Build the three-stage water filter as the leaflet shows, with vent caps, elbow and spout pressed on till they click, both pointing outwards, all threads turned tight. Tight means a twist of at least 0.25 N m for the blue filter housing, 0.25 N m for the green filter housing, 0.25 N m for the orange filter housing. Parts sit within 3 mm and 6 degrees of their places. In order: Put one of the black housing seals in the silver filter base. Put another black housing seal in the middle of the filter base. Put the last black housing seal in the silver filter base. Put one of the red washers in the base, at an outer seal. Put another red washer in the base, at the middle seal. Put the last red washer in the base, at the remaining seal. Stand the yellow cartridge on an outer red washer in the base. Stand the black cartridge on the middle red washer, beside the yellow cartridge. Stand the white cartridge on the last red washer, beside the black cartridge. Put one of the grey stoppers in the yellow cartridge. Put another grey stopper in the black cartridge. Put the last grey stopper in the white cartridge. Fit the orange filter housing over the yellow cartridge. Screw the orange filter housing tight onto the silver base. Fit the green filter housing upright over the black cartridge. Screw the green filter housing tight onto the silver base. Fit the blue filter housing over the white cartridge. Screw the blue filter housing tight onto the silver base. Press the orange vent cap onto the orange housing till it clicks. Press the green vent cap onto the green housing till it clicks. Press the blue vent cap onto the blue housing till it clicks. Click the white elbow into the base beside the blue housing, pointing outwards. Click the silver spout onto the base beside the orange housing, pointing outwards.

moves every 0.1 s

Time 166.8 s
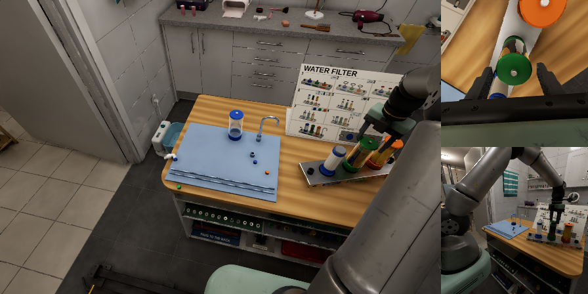C550 R626635363500600500559500419068e579539296

R500518500
R500508500
hold
hold
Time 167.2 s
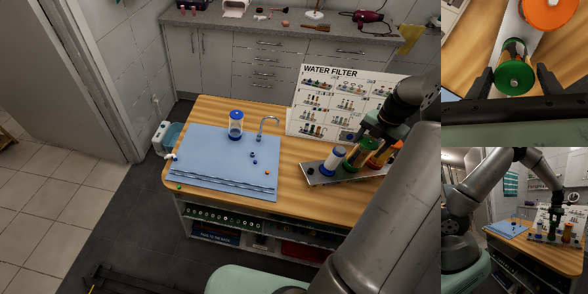C550 R626640363500600500559500419068e580540297

hold
R500500500500500500481
hold
hold
hold
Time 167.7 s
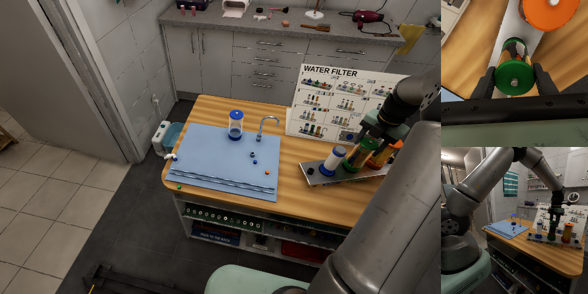C550 R626640364500600500559500419056e580540297

R500500500500512500500
R500500500500534500490e489500507
R500500500500549500500
R500500500500554500500
